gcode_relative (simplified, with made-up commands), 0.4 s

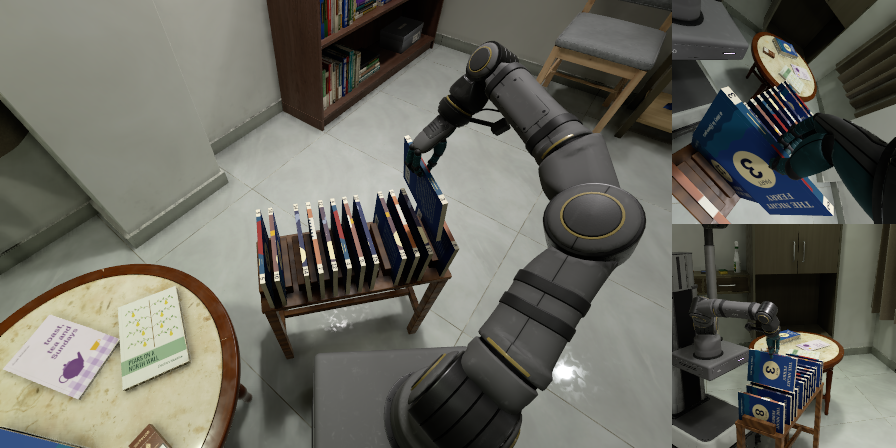R 502 -55 762, 4 -12 -99, -23 96 -13, 6, tips 13 31 104, 19 50 105, 5 49 105. Base. Camera 14 154 1233, 60 -3 -80, -5 -100 0

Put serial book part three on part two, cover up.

G91 G1 X6.4 Y81.8 Z-8.8 A-16.0 B-4.1 C9.5 S0.0
M100 (thumb) -1.4 0.5 -0.3
